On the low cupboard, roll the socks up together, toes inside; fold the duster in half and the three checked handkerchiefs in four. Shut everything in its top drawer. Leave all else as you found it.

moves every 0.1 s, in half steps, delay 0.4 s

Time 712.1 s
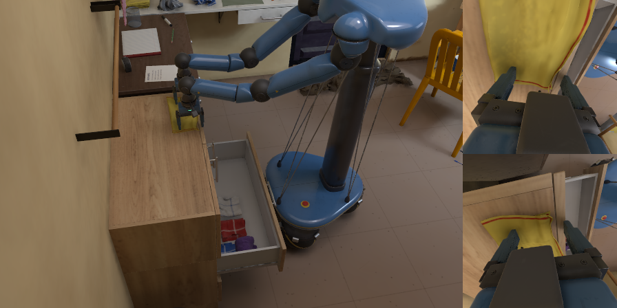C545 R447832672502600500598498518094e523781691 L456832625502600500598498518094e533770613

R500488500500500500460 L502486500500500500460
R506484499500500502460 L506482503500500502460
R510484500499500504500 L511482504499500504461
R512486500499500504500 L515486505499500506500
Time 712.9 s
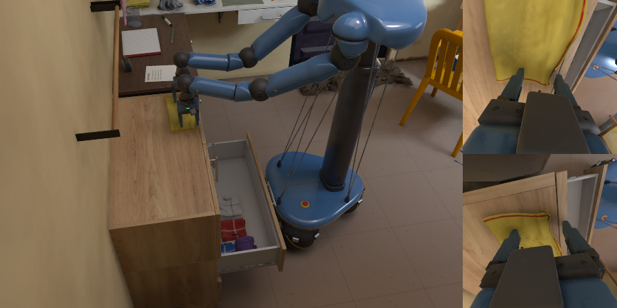C545 R446829672501600501598499518082e523780690 L455829625501600501598499518056e533770613

L502502500
R500504500 L500504500
R500512500 L500510500
R502518500 L500518500
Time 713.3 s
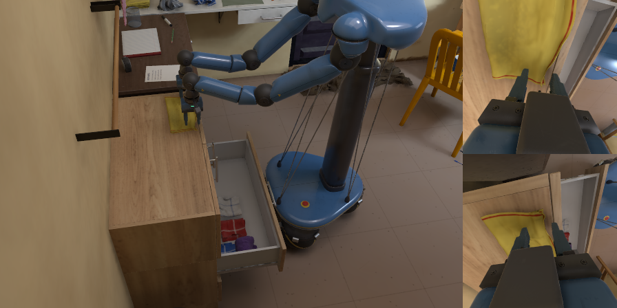C545 R449828672498600500598502518046e526784691 L458828626497600500598503518046e538777613

R502520500 L500520500
R500518500 L500516500
R500512500 L502512500
R502510500 L500510500
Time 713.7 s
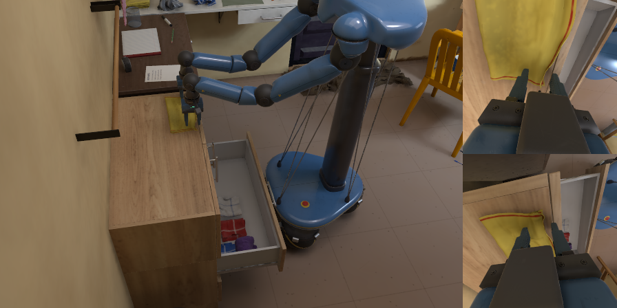C545 R449830672498600500598502518046e526784691 L458829626497600500598503518046e538777613

R500512500 L500508500
hold
hold
R502514502500500498495 L500508498499500496494
